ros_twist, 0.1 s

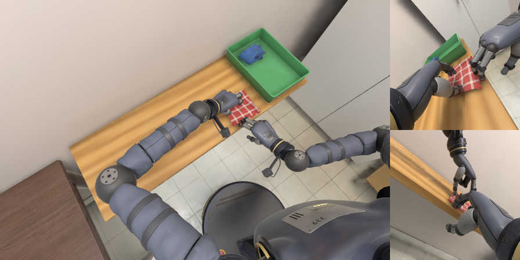R 422 -39 -5, 52 18 -84, 79 28 55, 51, tips 15 14 125, 23 79 125, 6 81 125, -10 40 66, -21 39 60. L 517 -3 32, 10 -26 -96, -34 90 -28, 40, tips 21 -37 125, 21 -91 125, 4 -93 125, -10 -40 66, -21 -39 59. Base. Camera 228 238 751, 33 -10 -94, -32 -95 -1

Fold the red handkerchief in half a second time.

right_twist: {linear: {x: 0.000, y: 0.000, z: 0.000}, angular: {x: 0.00, y: 0.00, z: 0.00}}
right_gripper: {position: 0.050}
right_thumb: {thumb_x: 0.000, thumb_y: 0.000, thumb_z: 0.000}
right_index: {index_x: 0.000, index_y: 0.000, index_z: 0.000}
right_middle: {middle_x: 0.000, middle_y: 0.000, middle_z: 0.000}
right_ring: {ring_x: 0.000, ring_y: 0.000, ring_z: 0.000}
right_little: {little_x: 0.000, little_y: 0.000, little_z: 0.000}
left_twist: {linear: {x: 0.000, y: 0.000, z: 0.000}, angular: {x: 0.00, y: 0.00, z: 0.00}}
left_gripper: {position: 0.040}
left_thumb: {thumb_x: 0.000, thumb_y: 0.000, thumb_z: 0.000}
left_index: {index_x: 0.000, index_y: 0.000, index_z: 0.000}
left_middle: {middle_x: 0.000, middle_y: 0.000, middle_z: 0.000}
left_ring: {ring_x: 0.000, ring_y: 0.000, ring_z: 0.000}
left_little: {little_x: 0.000, little_y: 0.000, little_z: 0.000}
cmd_vel: {linear: {x: 0.000, y: 0.000}, angular: {z: 0.00}}
